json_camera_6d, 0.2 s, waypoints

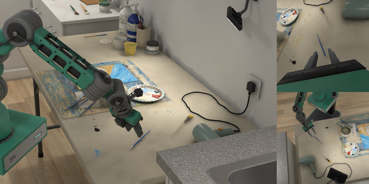R -15 146 1746, 24 55 80, 78 38 -50, 42. Camera 994, 4 -89 -45
{"arm": {"position": [-0.015, 0.146, 1.746], "rotation": [0.577, -0.744, 0.336, 0.779, 0.379, -0.499], "gripper": 0.042}}

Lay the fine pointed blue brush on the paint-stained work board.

{"arm": {"position": [-0.011, 0.150, 1.757], "rotation": [0.461, -0.780, 0.423, 0.858, 0.270, -0.436], "gripper": 0.042}}
